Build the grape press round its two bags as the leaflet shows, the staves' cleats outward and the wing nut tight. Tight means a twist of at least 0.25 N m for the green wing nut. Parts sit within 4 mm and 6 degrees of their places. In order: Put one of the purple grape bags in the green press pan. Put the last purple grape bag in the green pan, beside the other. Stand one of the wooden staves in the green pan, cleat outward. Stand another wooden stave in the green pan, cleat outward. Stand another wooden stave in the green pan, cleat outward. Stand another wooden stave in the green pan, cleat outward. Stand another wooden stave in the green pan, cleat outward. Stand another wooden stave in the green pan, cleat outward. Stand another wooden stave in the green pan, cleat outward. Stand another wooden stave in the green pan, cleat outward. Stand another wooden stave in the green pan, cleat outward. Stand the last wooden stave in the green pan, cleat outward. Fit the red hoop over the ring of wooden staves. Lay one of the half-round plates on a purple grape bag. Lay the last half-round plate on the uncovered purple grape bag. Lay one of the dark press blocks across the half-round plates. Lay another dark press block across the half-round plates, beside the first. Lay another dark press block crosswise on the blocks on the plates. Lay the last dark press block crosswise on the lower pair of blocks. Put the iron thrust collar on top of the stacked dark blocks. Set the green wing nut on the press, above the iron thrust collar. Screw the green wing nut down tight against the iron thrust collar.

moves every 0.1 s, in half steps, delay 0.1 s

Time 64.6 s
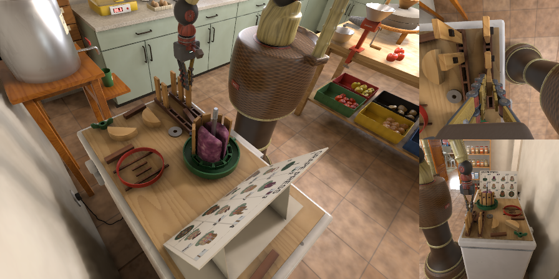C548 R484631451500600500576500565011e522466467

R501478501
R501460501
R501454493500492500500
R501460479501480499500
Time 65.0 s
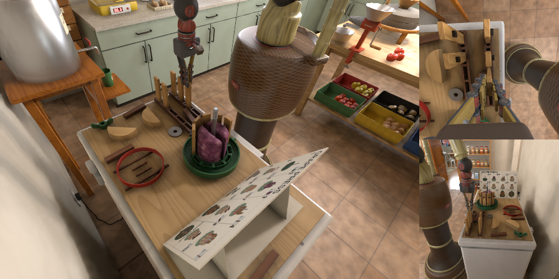C548 R484625451500600500575500566011e526462469

R497466448501454499500
R496470419500430500500
R495470394499408499500
R496468381499396499500
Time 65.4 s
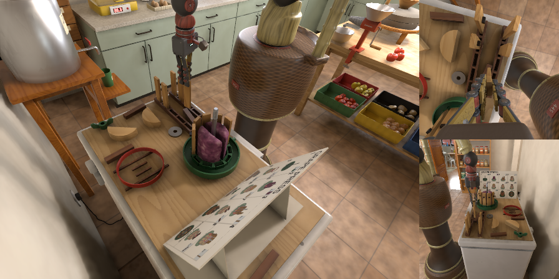C548 R483620439499600501548499588011e529460465

R497466374499390499500
R497468374497390500500
R497472374496390499500
R496476376497390497500
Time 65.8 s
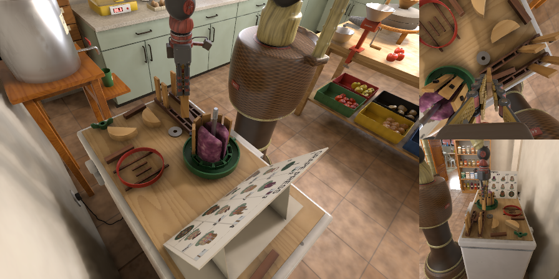C548 R482614413499600501474498597011e532461454

R500480377497390497500
R503482380497390497500
R509486388497390500500
R515490396497390500500
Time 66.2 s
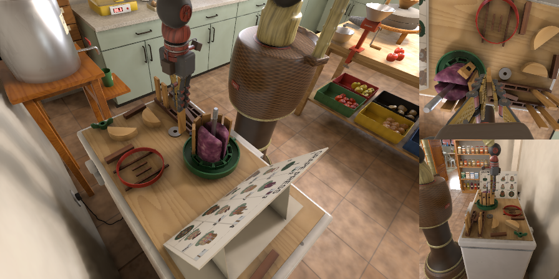C548 R483611388500600501414500552011e532464443

R527498413497390500500
R540506428499390499500
R555520453499394499500
R563526471497402497500
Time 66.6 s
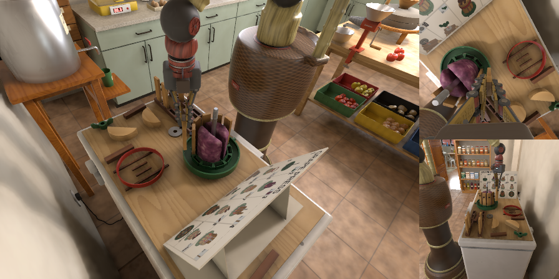C548 R489611371500600501403500477011e534469433

R556526490497426497500
R541518500499452499500
R521506504497478500500
R507500504500492500500
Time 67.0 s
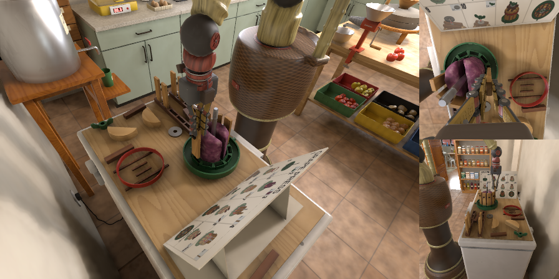C548 R499617368500600500423500436011e537470429

hold
hold
hold
R504506504499500501500
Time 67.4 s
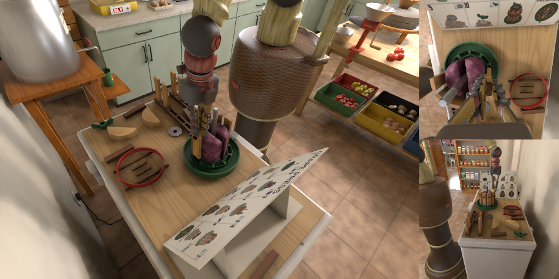C548 R499617368500600500424500435011e537471429

R507516504
R506526505497502500500
R503526503
R500526503
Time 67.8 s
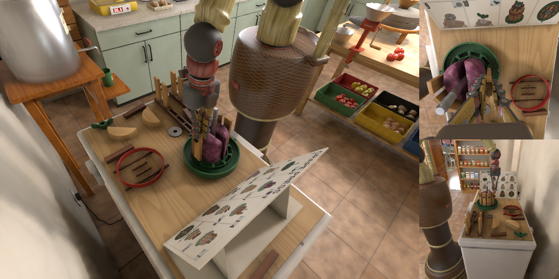C548 R500621368500600499424499436011e537472427

R500522503499500501515
R502514504
hold
hold
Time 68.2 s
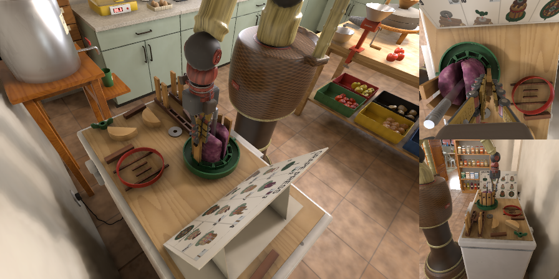C548 R499625368499600499423499436011e536475426

hold
hold
Re492504485
hold
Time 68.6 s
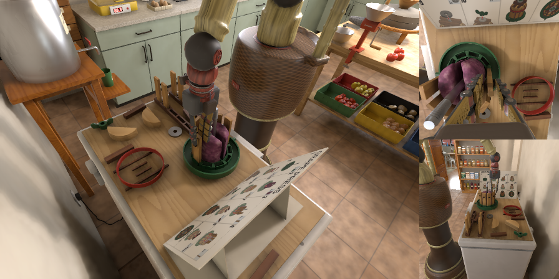C548 R500626368499600499423499436026e536475426

hold
hold
hold
hold
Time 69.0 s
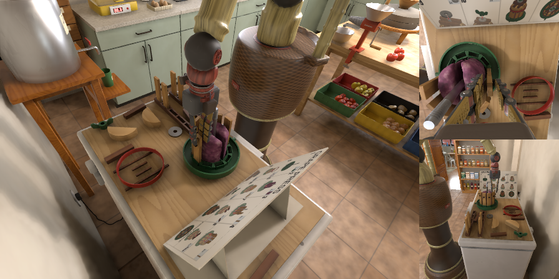C548 R500626368499600499423499436026e536475425

R500478503
R499460504
R492454517
R484464537501498499508
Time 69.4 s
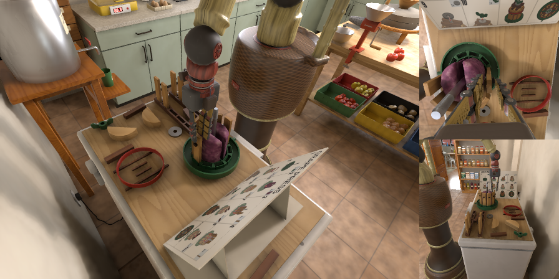C548 R499621368499600499423498436026e537472427

R464472571
R447476601
R435480623
R434484630
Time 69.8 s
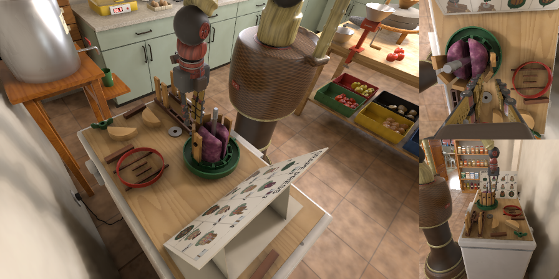C548 R491616383500600499424499435028e535467436

R437488630
R438494628
R436504627
R438514628
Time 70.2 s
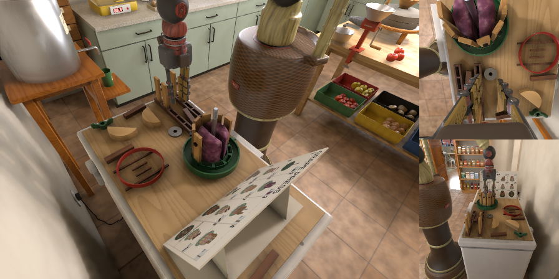C548 R476615412500600498424499435034e527463452

R438520628503500500500
R438520628
R441522622
R449524608
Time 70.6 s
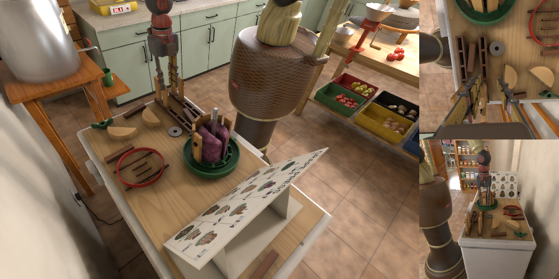C548 R465619434501600499424500435034e521464461

R467532573
R483538539
R496544513
R500542503
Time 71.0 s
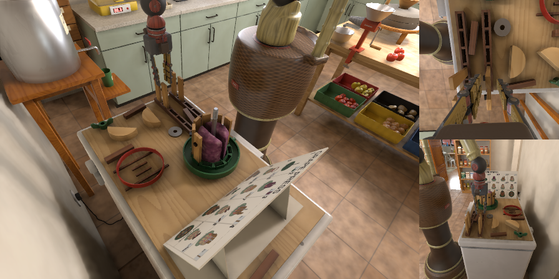C548 R459627448501600499424500435034e512470467

R503526500
R503508500501500501500
hold
R503496503
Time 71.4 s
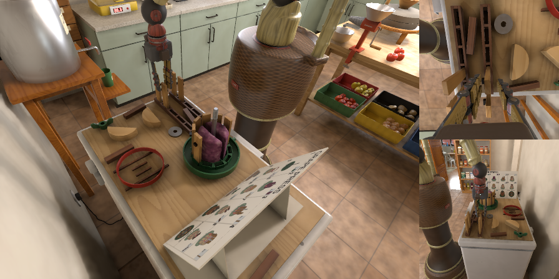C548 R459631447500600500424500435034e510472466

hold
R502498504500498500483
R504498507
R507498507500500500466
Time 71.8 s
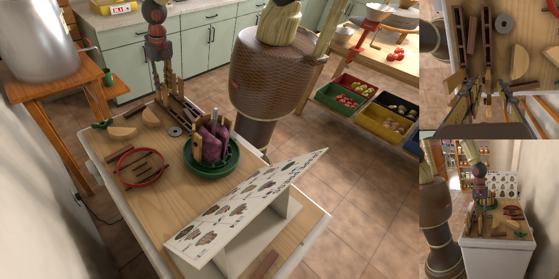C548 R459631448500600500425500434034e510472466

hold
hold
hold
hold
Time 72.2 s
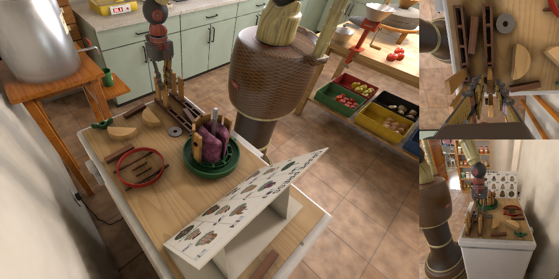C548 R459631448500600500424500435014e510472466

hold
hold
hold
R501486501
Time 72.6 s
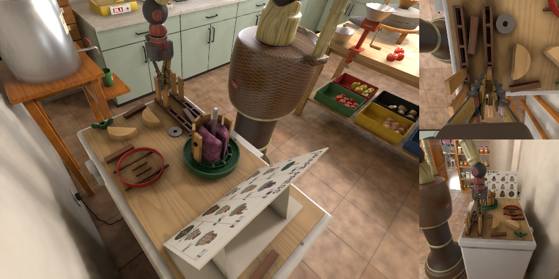C548 R459631448500600500424500435011e510472466

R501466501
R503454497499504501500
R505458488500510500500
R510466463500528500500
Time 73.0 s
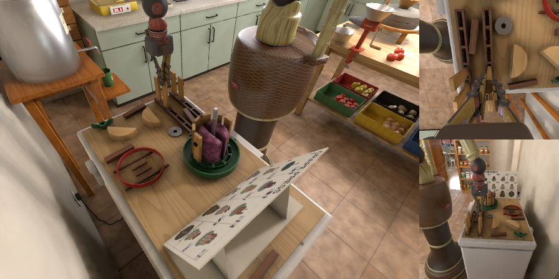C548 R460624447500600500422500437011e514467467

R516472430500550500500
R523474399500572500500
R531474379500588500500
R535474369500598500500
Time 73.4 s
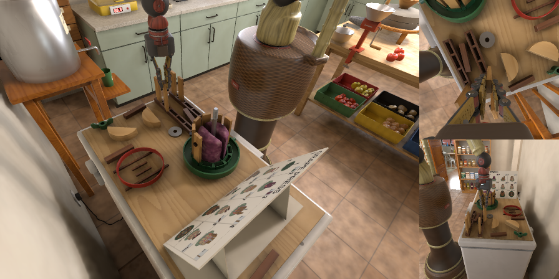C548 R464619429500600501403500478012e519466459

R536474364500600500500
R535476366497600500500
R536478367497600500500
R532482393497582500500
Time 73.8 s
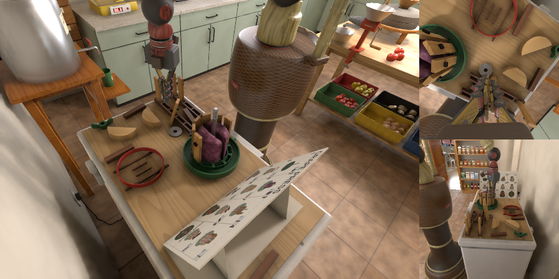C548 R470616405499600501407499538000e523467449

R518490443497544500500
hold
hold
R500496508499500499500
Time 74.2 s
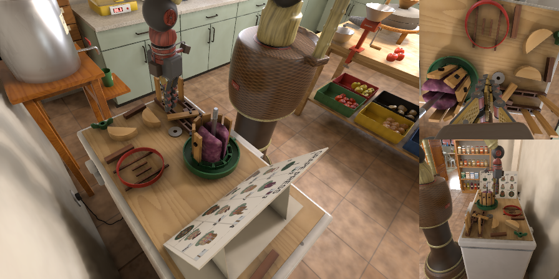C548 R473614394500600501422499562000e526468443

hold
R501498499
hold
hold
